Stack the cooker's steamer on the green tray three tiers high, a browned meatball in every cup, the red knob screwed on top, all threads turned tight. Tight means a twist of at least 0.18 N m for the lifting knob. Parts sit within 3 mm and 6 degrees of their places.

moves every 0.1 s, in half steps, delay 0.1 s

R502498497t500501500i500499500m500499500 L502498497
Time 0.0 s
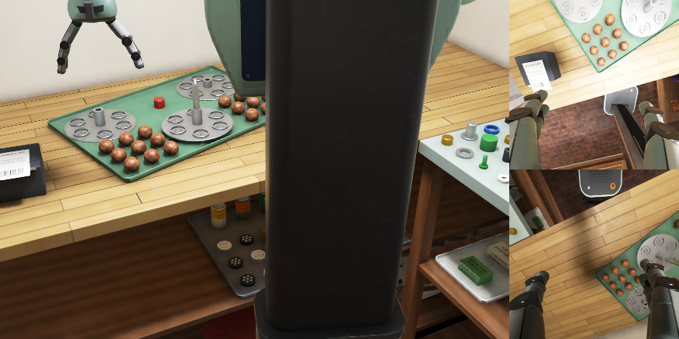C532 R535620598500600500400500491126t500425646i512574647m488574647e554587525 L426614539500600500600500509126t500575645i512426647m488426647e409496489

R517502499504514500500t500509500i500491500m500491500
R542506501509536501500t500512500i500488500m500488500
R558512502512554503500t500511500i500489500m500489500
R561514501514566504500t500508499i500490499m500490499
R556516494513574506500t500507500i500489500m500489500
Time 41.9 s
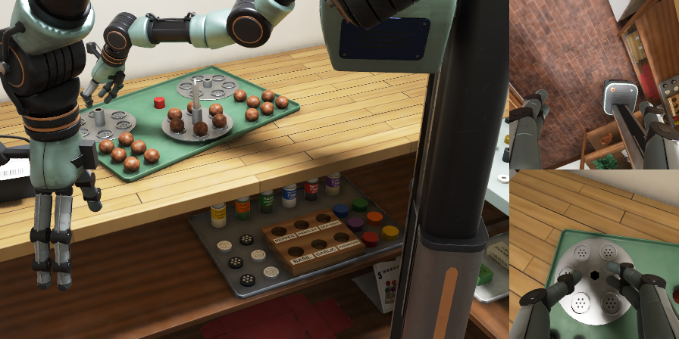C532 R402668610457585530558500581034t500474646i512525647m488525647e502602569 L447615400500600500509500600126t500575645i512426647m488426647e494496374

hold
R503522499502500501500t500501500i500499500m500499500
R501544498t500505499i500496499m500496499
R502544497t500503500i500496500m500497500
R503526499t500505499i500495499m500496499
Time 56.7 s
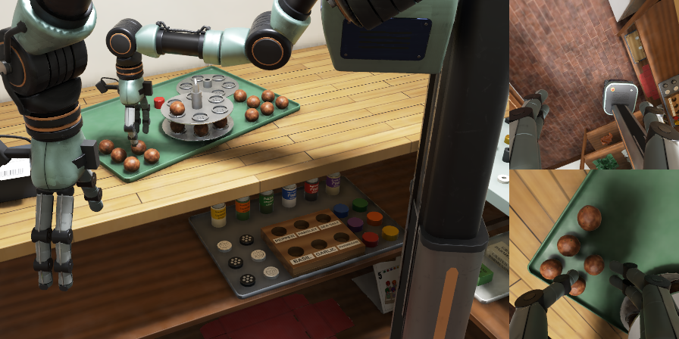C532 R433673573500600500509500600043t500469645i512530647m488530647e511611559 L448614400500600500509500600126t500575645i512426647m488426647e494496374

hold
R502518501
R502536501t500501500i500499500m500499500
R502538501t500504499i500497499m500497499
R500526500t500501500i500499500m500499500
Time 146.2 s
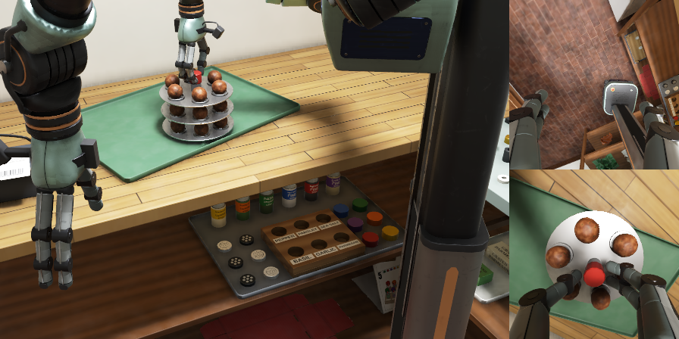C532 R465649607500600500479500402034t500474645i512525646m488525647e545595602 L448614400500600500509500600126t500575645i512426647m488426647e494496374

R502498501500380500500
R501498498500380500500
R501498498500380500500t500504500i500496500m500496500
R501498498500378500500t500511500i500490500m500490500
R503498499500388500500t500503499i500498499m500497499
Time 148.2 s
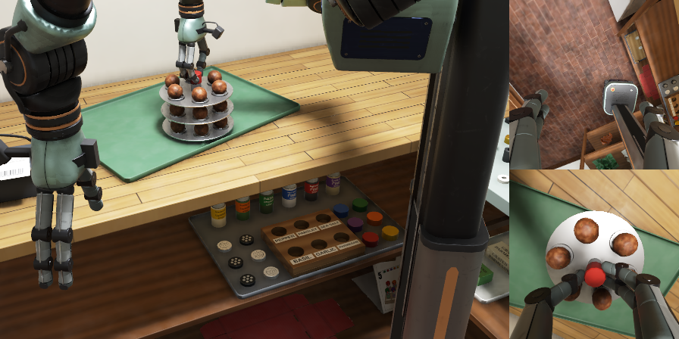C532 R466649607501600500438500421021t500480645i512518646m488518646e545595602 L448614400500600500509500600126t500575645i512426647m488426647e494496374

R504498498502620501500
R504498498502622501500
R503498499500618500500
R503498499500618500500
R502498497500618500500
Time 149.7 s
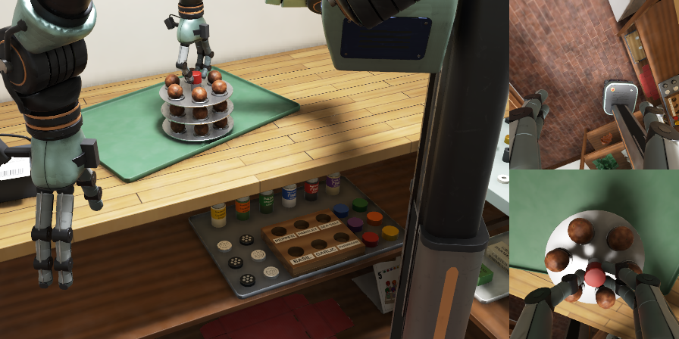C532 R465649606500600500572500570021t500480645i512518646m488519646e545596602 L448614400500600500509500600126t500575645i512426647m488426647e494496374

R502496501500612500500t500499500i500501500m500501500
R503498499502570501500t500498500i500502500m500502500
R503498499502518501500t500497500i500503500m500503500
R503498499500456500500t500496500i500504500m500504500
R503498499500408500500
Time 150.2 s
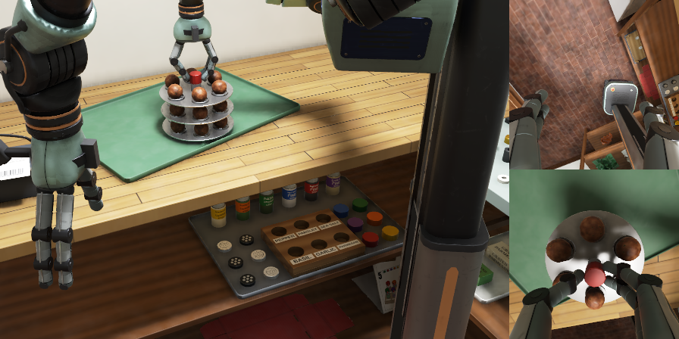C532 R465649607500600500593500537028t500476645i512522646m488522647e545595602 L448614400500600500509500600126t500575645i512426647m488426647e494496374

R504498498500388500500i500503500
R504498498500382500500
R503498499500380500500m500501500
R503498499500378500500i500501500
R503498499500380500500
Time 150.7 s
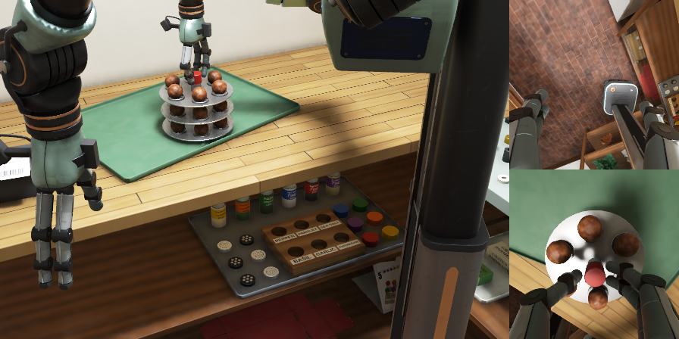C532 R465649606500600500523500597033t500474645i512524646m488524647e545595602 L448614400500600500509500600126t500575645i512426647m488426647e494496374

R503498499500380500500
R503498499500380500500
R504498500500380500500
R504498500500380500500
R502498501500380500500
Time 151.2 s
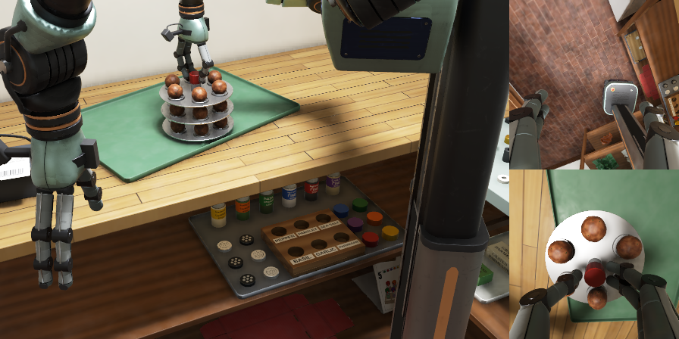C532 R466649607500600500424500565033t500474645i512525646m488525647e545595602 L448614400500600500509500600126t500575645i512426647m488426647e494496374

R502498501500382500500
R503498499500380500500
R503498499500378500500
R502498501500380500500
R502498501500380500500
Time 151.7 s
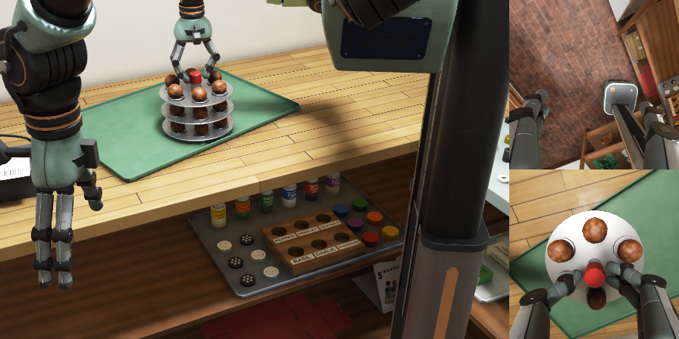C532 R466649607500600500411500454033t500474645i512525646m488525647e545595602 L448614400500600500509500600126t500575645i512426647m488426647e494496374

R502498501500380500500
R503498499500382500500
R503498499500382500500
R501498498500382500500
R501498498500380500500
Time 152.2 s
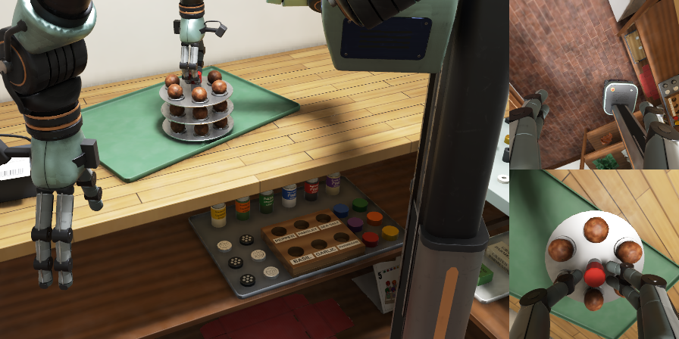C532 R465649607500600500500500400033t500474645i512525646m488525647e545595602 L448614400500600500509500600126t500575645i512426647m488426647e494496374

R501498498500378500500
R503498499500382500500t500504500i500496500m500496500
R503498499500380500500t500508500i500492500m500493500
R503498499500390500500t500504499i500497499m500497499
R501498498500430500500t500508497i500495498m500494498
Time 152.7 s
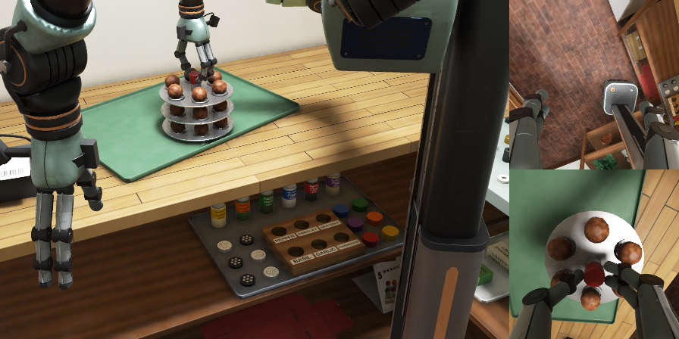C532 R465649607500600500583500445026t500478646i512521646m488521647e545595602 L448614400500600500509500600126t500575645i512426647m488426647e494496374

R501498498500472500500t500511495i500493497m500492497
Rt500510496i500495498m500494498
Rt500507498i500496500m500495499
Rt500506499i500497500m500496499
hold
R504496498500526500500t500508498i500495499m500494499
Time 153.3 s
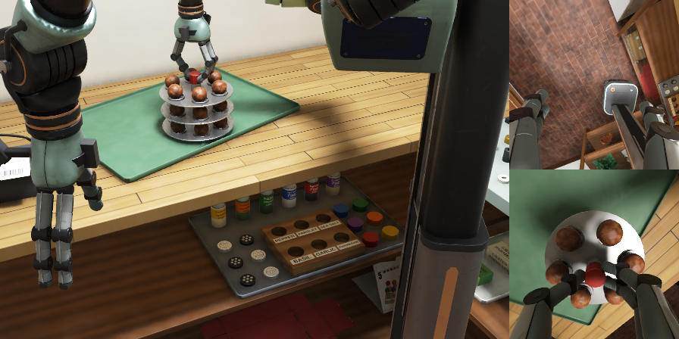C532 R465649607500600500593500464022t500480645i512519646m488519646e545596602 L448614400500600500509500600126t500575645i512426647m488426647e494496374

R503498499500574500500
R503498499500608500500
R503496499500616500500
R503498499500620500500
R503498499502620501500t500510497i500494499m500492498
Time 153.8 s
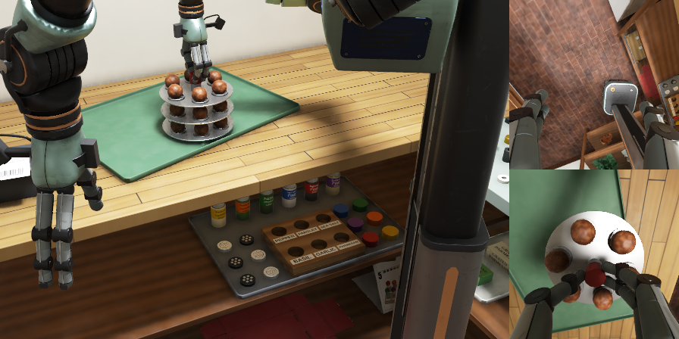C532 R465649607500600500542499409022t500480645i512519646m488519646e545595602 L448614400500600500509500600126t500575645i512426647m488426647e494496374

R503498499502622501500t500511496i500493498m500491497
R503498499500620500500t500512496i500492498m500490497
R503498499500618500500i500492497
R503498499500618500500t500513496i500491497m500490497
R503498499500618500500
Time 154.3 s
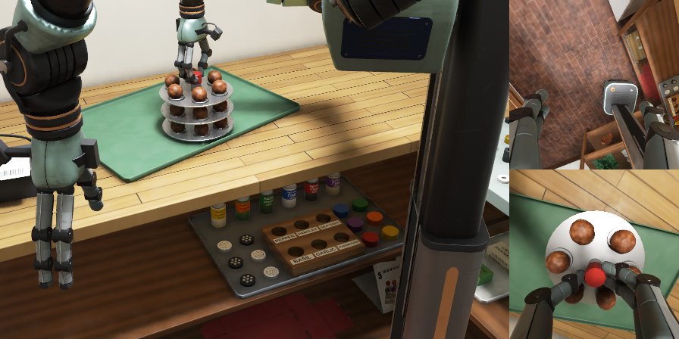C532 R466649607500600500431500428021t500480645i512518646m488519646e545595602 L448614400500600500509500600126t500575645i512426647m488426647e494496374

R503498499500622500500
R501498498500620500500
R501498498500622500500
R501498498500620500500
R501498498500622500500
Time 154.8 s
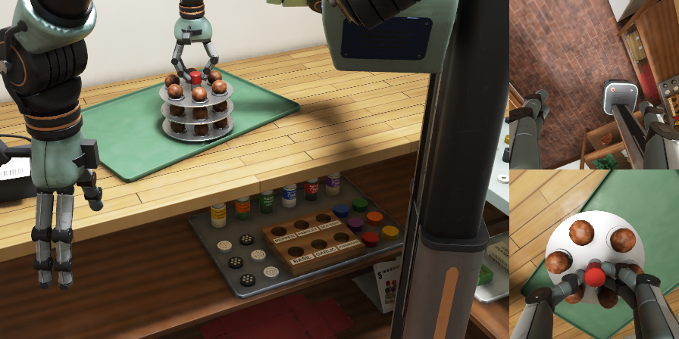C532 R466649606500600500404500528021t500480646i512518646m488519646e545595602 L448614400500600500509500600126t500575645i512426647m488426647e494496374

R503498499500622500500
R503498499500620500500
R503498499500620500500
R501498498500622500500
R503498499500622500500
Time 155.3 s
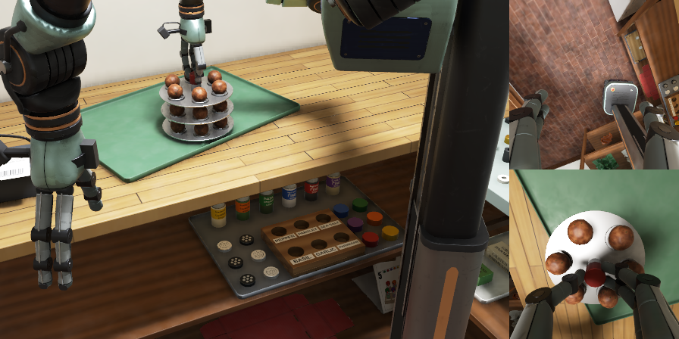C532 R465649606500600500482500598021t500480646i512518646m488519646e545595602 L448614400500600500509500600126t500575645i512426647m488426647e494496374

R503498499500618500500
R503498499501622498500t500511496i500493498m500491497
R503498499501622498500t500512495i500492497m500490497
R503498499500622500500t500506498i500496499m500495499
R503498499502622501500t500500501i500499500m500499500
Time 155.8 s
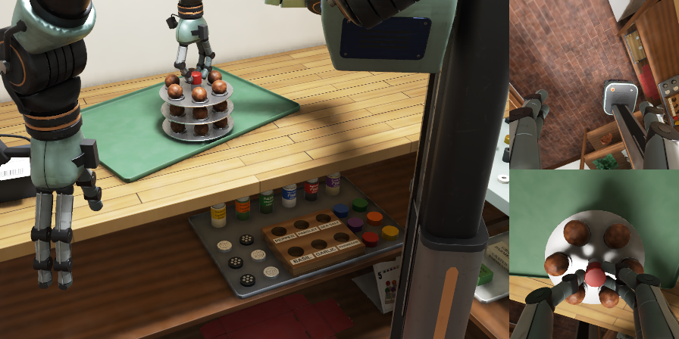C532 R465649606501600500571500570021t500480645i512518646m488519646e544596601 L448614400500600500509500600126t500575645i512426647m488426647e494496374

R503498499500596500500t500498500i500501500m500501500
R503498499500548500500t500498500i500503500m500503500
R503498499500488500500t500497499i500504500m500504500
R501498498500428500500t500496500i500505500m500505500
R503498499500392500500t500496500
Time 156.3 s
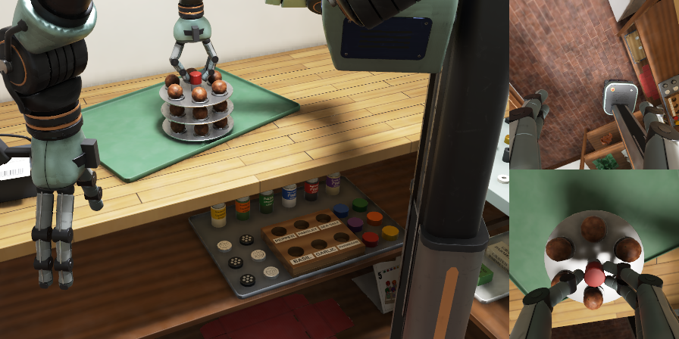C532 R465649607501600500589500545029t500476646i512522646m488523647e544596601 L448614400500600500509500600126t500575645i512426647m488426647e494496374

R503498499500382500500
R503498499499380502500t500499500
R504498498499382502500
R504498498500378500500
R503498499500378500500
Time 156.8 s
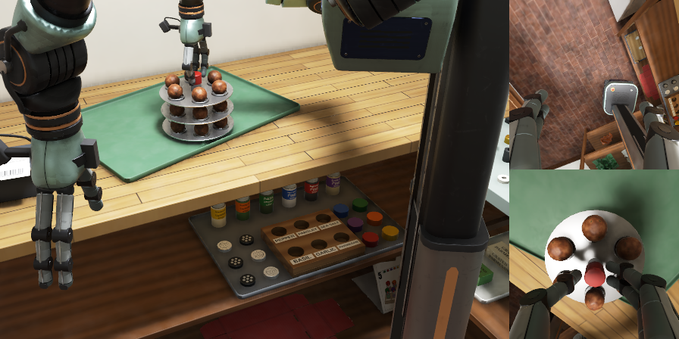C532 R466649606500600500503500600034t500474646i512525646m488525647e545596601 L448614400500600500509500600126t500575645i512426647m488426647e494496374

R502498501500378500500
R504498500500380500500
R504498500500382500500
R503498499499382502500
R502498501499380502500
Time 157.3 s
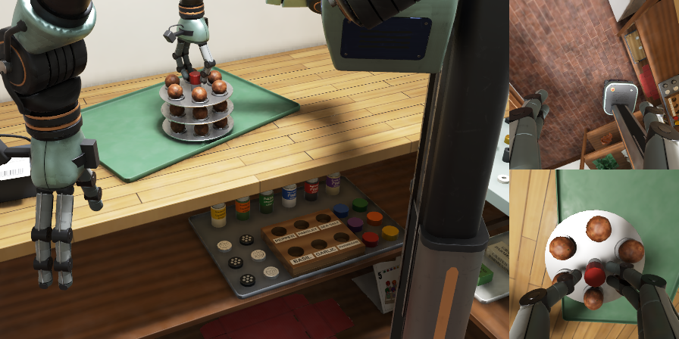C532 R466649606500600500412500548034t500474646i512525646m488525647e545595602 L448614400500600500509500600126t500575645i512426647m488426647e494496374

R502498501500380500500
R503498499500382500500
R503498499500382500500
R502498501500382500500
R502498501500382500500
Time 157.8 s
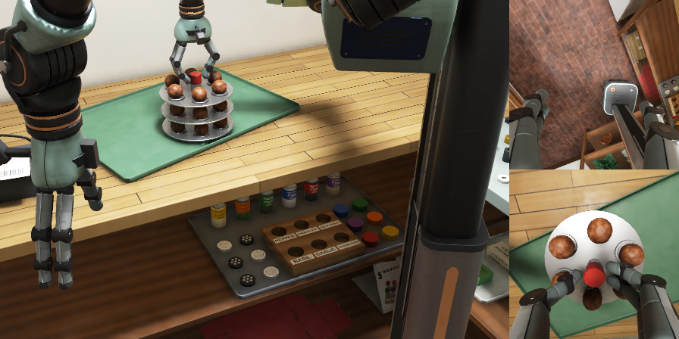C532 R466649607500600500417500444034t500474646i512525646m488525647e545595602 L448614400500600500509500600126t500575645i512426647m488426647e494496374

R503498499500380500500
R503498499500380500500
R503498499500382500500
R501498498500382500500
R501498498500380500500
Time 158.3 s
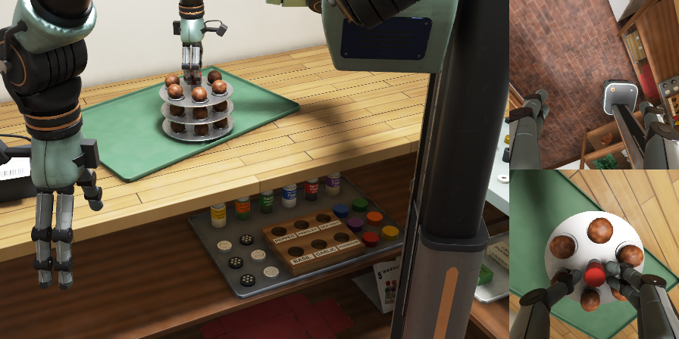C532 R466649607501600500510500401034t500474646i512525646m488525647e545595602 L448614400500600500509500600126t500575645i512426647m488426647e494496374

R500498500500378500500
R500498500499378502500t500509500i500492500m500491500
R501498498499380502500t500503499i500499500m500498499
R503498499500406500500t500507498i500496499m500495499
R503498499500454500500t500501500i500495500m500495500
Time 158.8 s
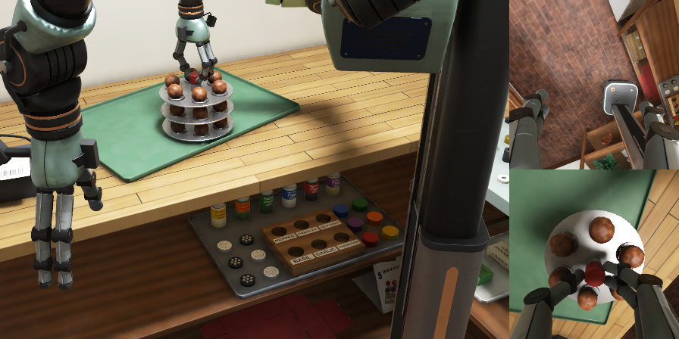C532 R465649607500600500591499458026t500478645i512521646m488521646e544596601 L448614400500600500509500600126t500575645i512426647m488426647e494496374

Rt500499500i500496500m500496500
R504498498502498501500m500501501
Rt500505498i500499499m500498499
R503498499500500500500t500511497i500496498m500495498
R502498501500526500500t500517494i500492497m500490496
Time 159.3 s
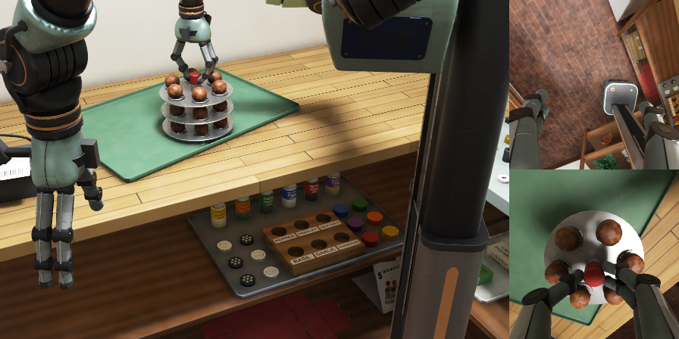C532 R465649607500600500593500464023t500478645i512519646m488519646e545596601 L448614400500600500509500600126t500575645i512426647m488426647e494496374

R502498501500570500500i500491497m500490496
R503496499500604500500t500518493i500488496m500487495
R503496499500616500500m500486495
R503496499500616500500t500521491i500485494m500483494
R504496498500616500500t500523489i500483493m500481493
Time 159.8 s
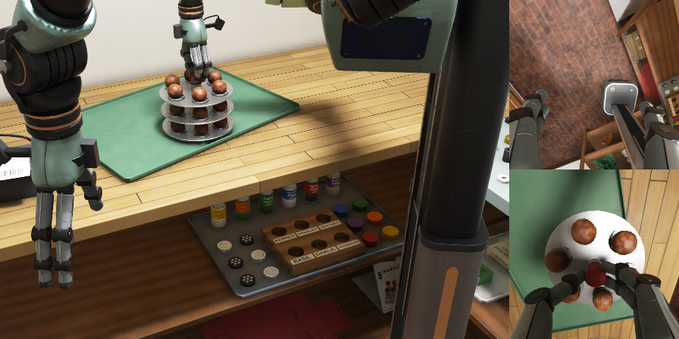C532 R465649607501600500532500405020t500481645i512518646m488518646e544596602 L448614400500600500509500600126t500575645i512426647m488426647e494496374

R504496498502614501500t500524489i500482493
R504496498502616501500m500481492
R504496498500616500500
R504496498500618500500
R503496499500616500500
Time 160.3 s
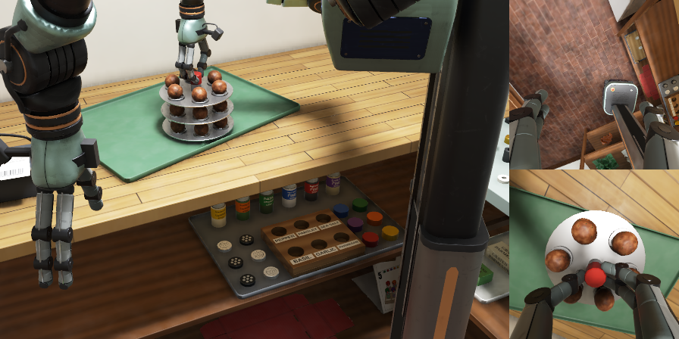C532 R466650607500600500435500424020t500481645i512518646m488518646e545595602 L448614400500600500509500600126t500575645i512426647m488426647e494496374

R504498498500618500500
R502498497500618500500
R501498498500616500500
R501500498500614500500
R501500498500602500500
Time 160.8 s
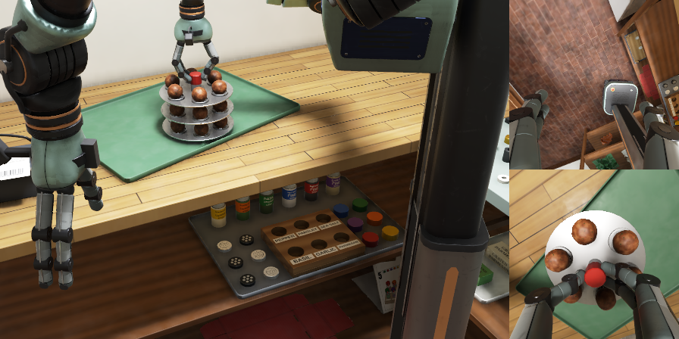C532 R466650607500600500401500511020t500481645i512518645m488518646e545595602 L448614400500600500509500600126t500575645i512426647m488426647e494496374

R501500498500586500500
R503500499500580500500
R503500499500576500500
R503500499500568500500
R503500499500552500500
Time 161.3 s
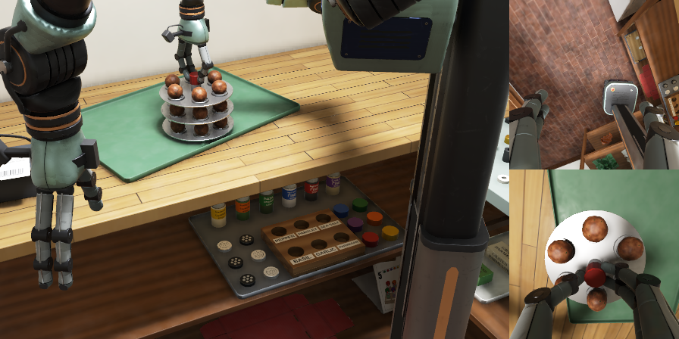C532 R466650606500600500440500580020t500481645i512518645m488518646e545596602 L448614400500600500509500600126t500575645i512426647m488426647e494496374

R503500499500544500500
R503500499500542500500
R503500499500544500500
R503500499500542500500
R503500499500542500500
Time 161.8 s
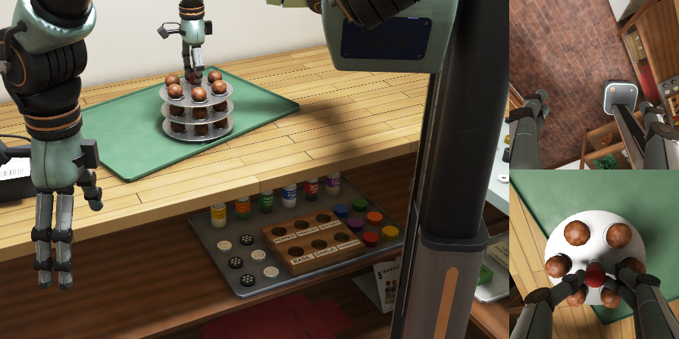C532 R465650606500600500476500597020t500481645i512518645m488518646e545596602 L448614400500600500509500600126t500575645i512426647m488426647e494496374

R503500499500542500500
R503500499500534500500
R503500499500524500500
R503500499500518500500
R503498499500498500500
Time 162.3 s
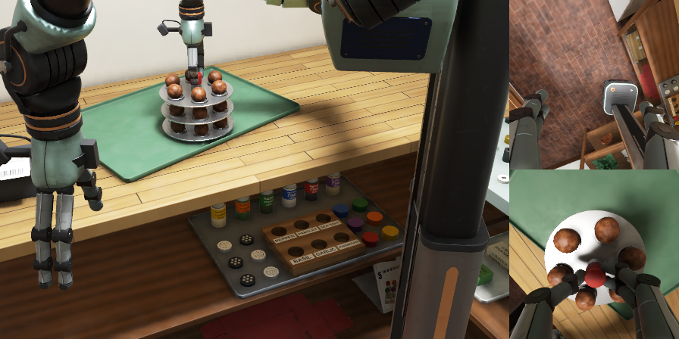C532 R465650606500600500502500600020t500481645i512518645m488518646e545596601 L448614400500600500509500600126t500575645i512426647m488426647e494496374

R503498499500490500500
hold
hold
hold
R503500499500516500500
R503500499500530500500
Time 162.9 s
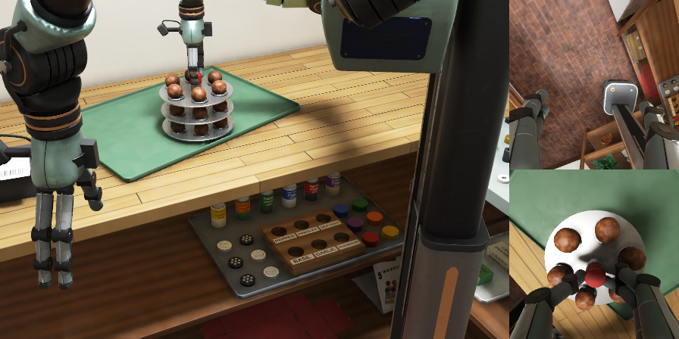C532 R465650606500600500499500600020t500481645i512518645m488518646e545596601 L448614400500600500509500600126t500575645i512426647m488426647e494496374

R503500499500524500500
hold
hold
Rt500519492i500487495m500485495
R503498499t500507498i500495499m500495499
Rt500499500i500501500m500501500
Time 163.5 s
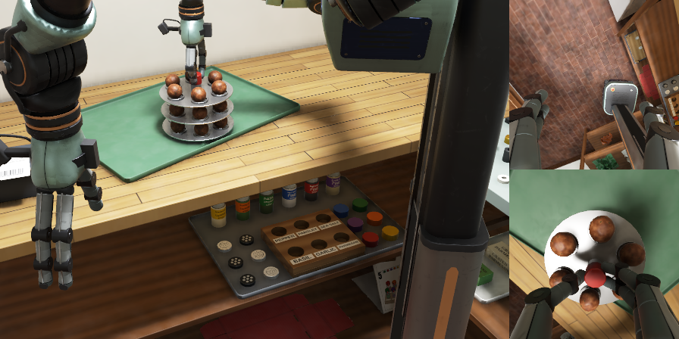C532 R465650606500600500512500599020t500481645i512518646m488519646e545596601 L448614400500600500509500600126t500575645i512426647m488426647e494496374

Rt500498500i500502500m500502500
Rt500497500i500503500m500503500
Rt500496500i500504500m500503500
hold
Rt500498500
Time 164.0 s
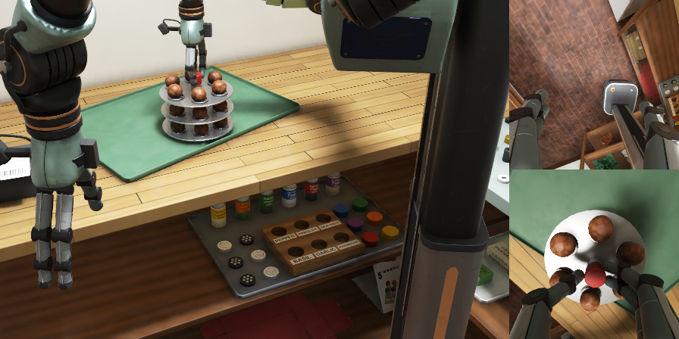C532 R465650606500600500513500599030t500476645i512522646m488523646e545596601 L448614400500600500509500600126t500575645i512426647m488426647e494496374

Rt500499500i500502500m500502500
R502494501t500496500i500505500m500505500
R503476499t500488500i500512500m500512500
R503452499
R503424499
R503406499
